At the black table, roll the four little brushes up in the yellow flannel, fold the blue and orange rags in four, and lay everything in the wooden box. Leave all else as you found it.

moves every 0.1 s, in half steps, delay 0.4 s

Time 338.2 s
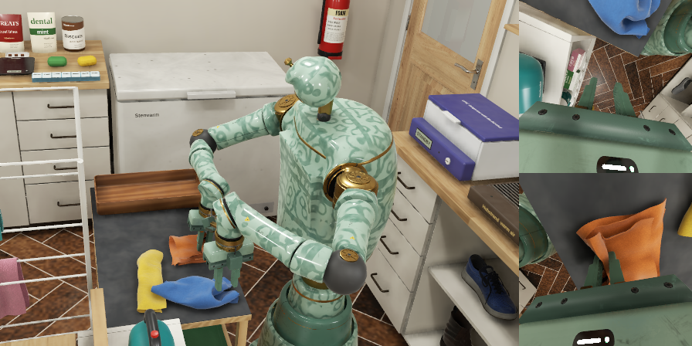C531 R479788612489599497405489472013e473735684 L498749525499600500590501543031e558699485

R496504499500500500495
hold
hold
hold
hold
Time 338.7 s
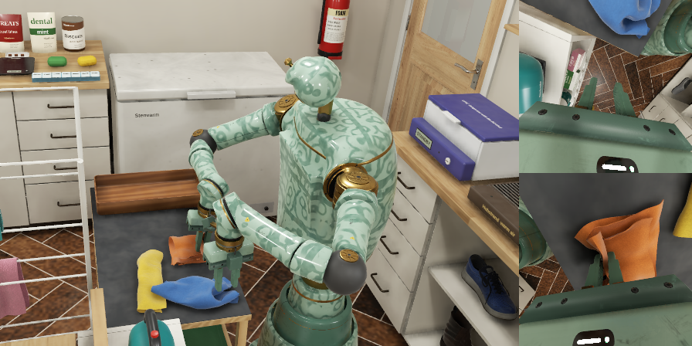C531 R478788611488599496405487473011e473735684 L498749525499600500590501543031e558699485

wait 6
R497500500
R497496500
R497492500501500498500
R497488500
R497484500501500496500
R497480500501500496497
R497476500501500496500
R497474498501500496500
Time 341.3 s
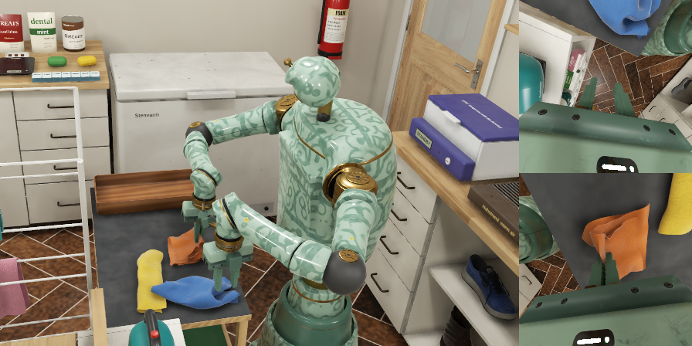C531 R476780611494600498404493473004e470728683 L498749525499600500590501543031e558699485

R478464499e494480498
R478464499501500498500
R478462499
R480464500501500498500
R480464503
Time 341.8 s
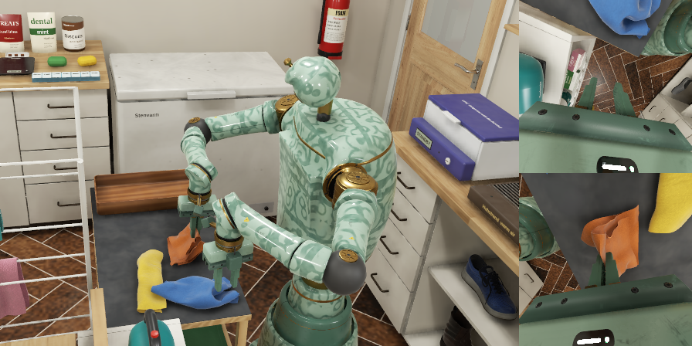C531 R472773611496600499404496472004e468723683 L498749525499600500590501543031e558699485

R480464508
R477462511
R475460514
R476460517
R476462520
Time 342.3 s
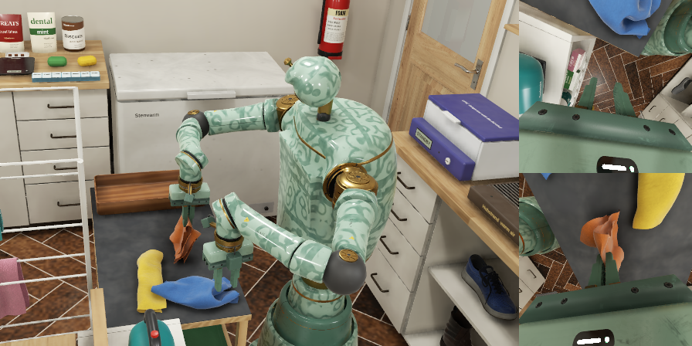C531 R466764611497600499404497472004e466717683 L498749525499600500590501543031e558699485

R479464519
R481468516
R484474513
R487482511
R494488505
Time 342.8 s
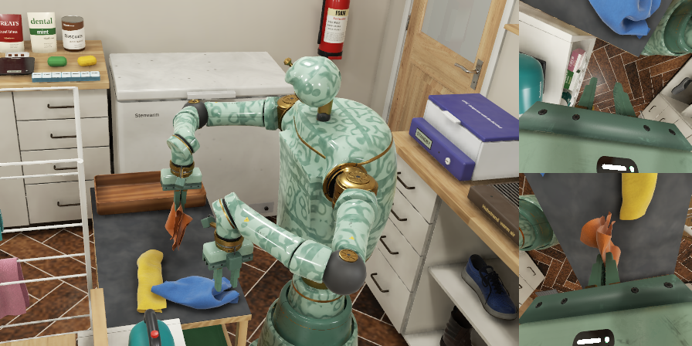C531 R460754615497600499404497472004e465709686 L498749525499600500590501543031e558699485

R499496502
hold
R502500501
hold
hold
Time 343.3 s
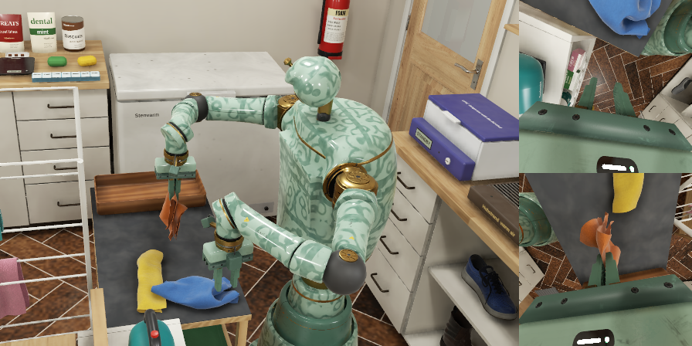C531 R456748618497600499404497472004e465705689 L498749525499600500590501543031e558699485

hold
hold
hold
hold
hold
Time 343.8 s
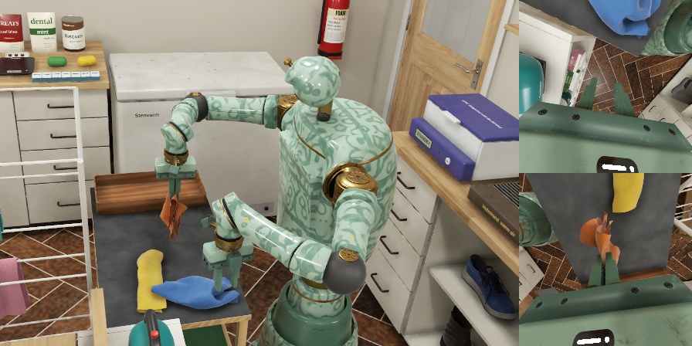C531 R456748618497600499404497472004e465705689 L498749525499600500590501543031e558699485

hold
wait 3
R493494510e501504506
R484486518
R480482525
R476478530500500503500
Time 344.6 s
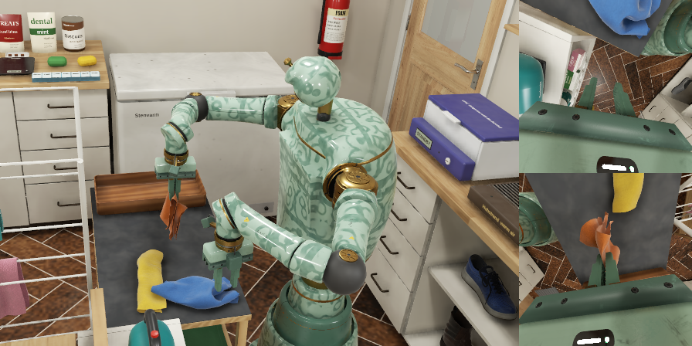C531 R456748618497600499404497472004e465705689 L498749525499600500590501543031e558699485

R474476533
R470476535500500503500
R469478537
R468480538500502503500
R465484539
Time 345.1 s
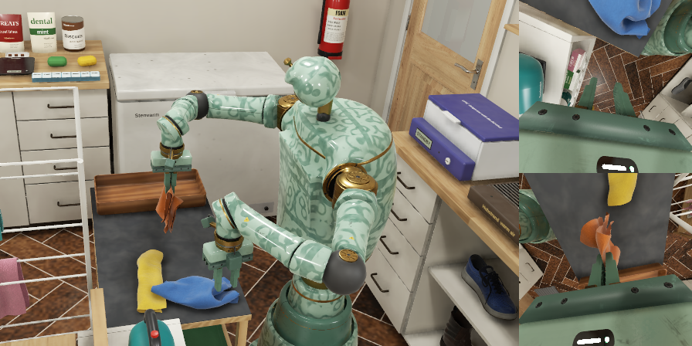C531 R452744623497600499404497472004e466704693 L498749525499600500590501543031e558699485

R465490539500500503500
R463496542498500503500
R460498545498500503500e510516527
R456500552499500504500e510518524
R452500554
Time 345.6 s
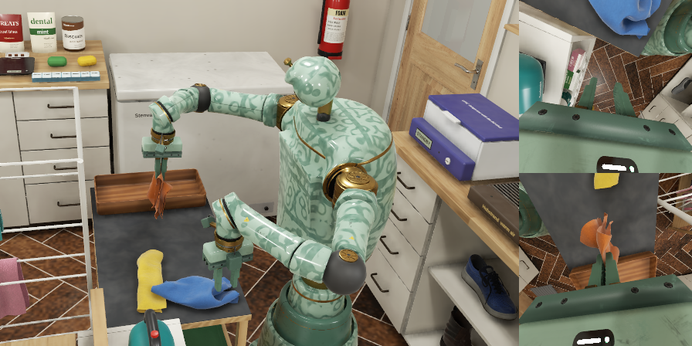C531 R442739634495600499404494473004e468701701 L498749525499600500590501543031e558699485

R449500554499500504500
R446498555499500504500
R447500553499500504500
R450500550501500506500
R453498545501500506500
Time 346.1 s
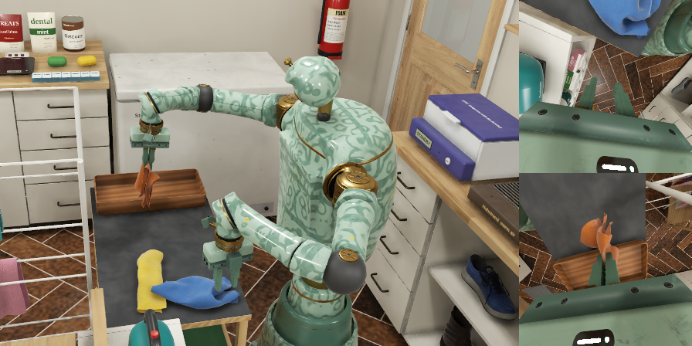C531 R432739645492600497404492473004e470705707 L498749525499600500590501543031e558699485

R457498540499502504500
R458500534
R460504528499500504500
R461508527
R461510527
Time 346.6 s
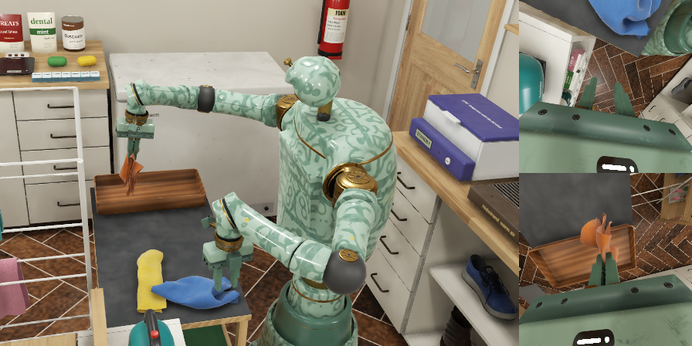C531 R416739660488599497405488473004e472707710 L498749525499600500590501543031e558699485

R461512527500500503500
R464514523
R469516520499500504500
R472518515
R479518512
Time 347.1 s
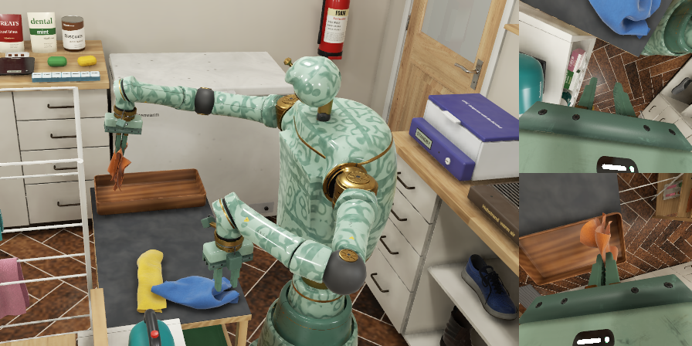C531 R407740667487599496405486473004e471708708 L498749525499600500590501543031e558699485

R487520508
R493522503500500503500
R496522499
R497522500499500502500
R498526499
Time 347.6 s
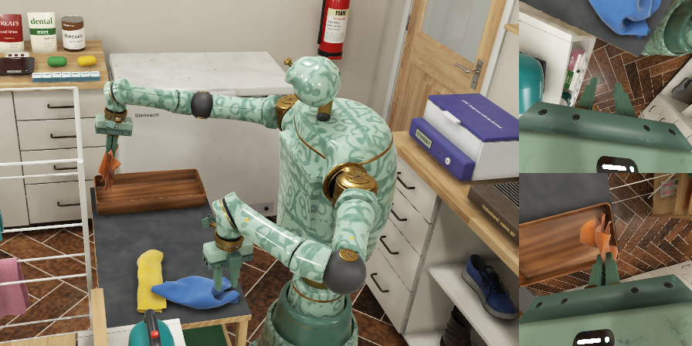C531 R398745672485599496405484473004e470710704 L498749525499600500590501543031e558699485

R497530500499500502500
R498530499
R500528500
R502524501500500503500
R504524501499500504500
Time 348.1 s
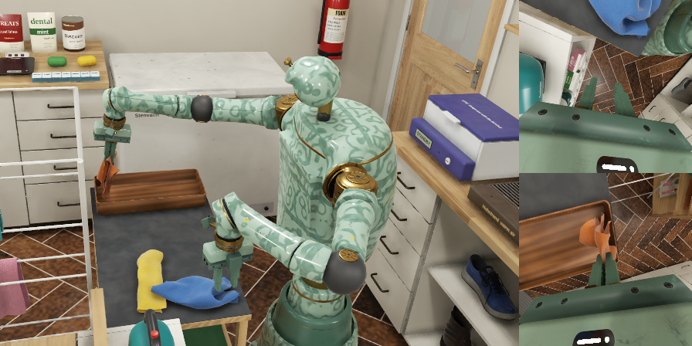C531 R397752673484599495405483473004e470713704 L498749525499600500590501543031e558699485

R506522502
R510522503498500503500
R514520505497500505500
R518520506498500506500
R520518507498500506500
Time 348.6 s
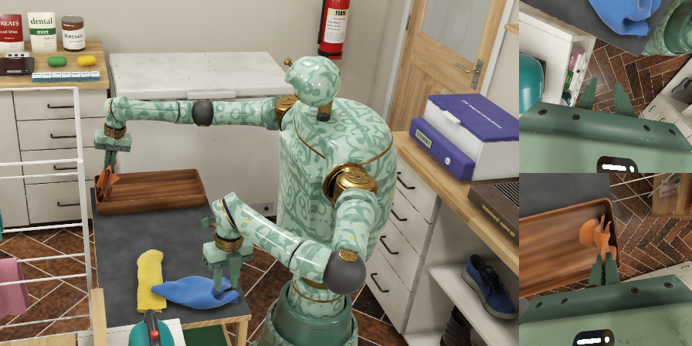C531 R396759673482598495406481473004e471717705 L498749525499600500590501543031e558699485

R521520505497500508500
R521520505497500508500
R518518506498500506500
R518518506498500506500
R518520506497500508500
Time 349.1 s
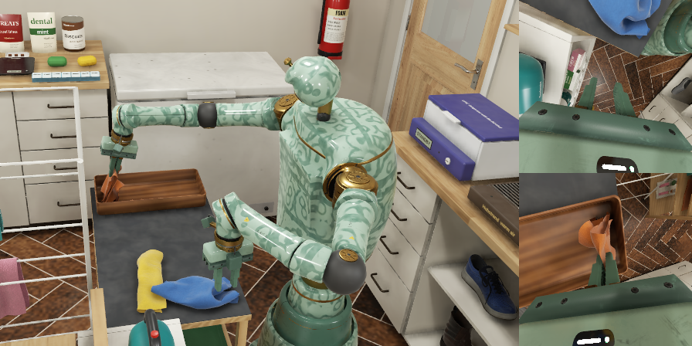C531 R400765674477597494407476473004e476722711 L498749525499600500590501543031e558699485

R521520505497500508500
R521518505497500508500
R521518505497500508500
R521518505497500508500
R520516507497500508500
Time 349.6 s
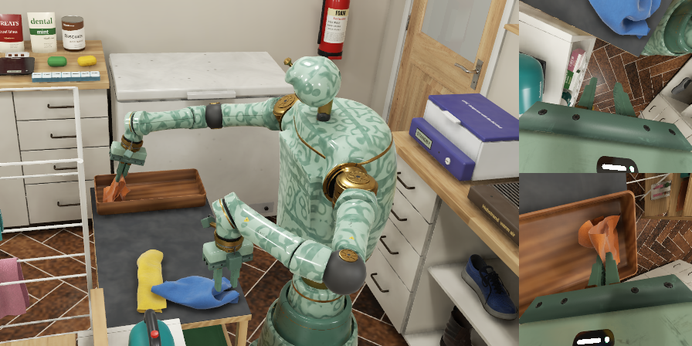C531 R405771675471595492409469474004e481725719 L498749525499600500590501543031e558699485

R518514506497500508500
R518512506497500508500
R518512506497500508500
R518512506497500508500
R518510506498500506500
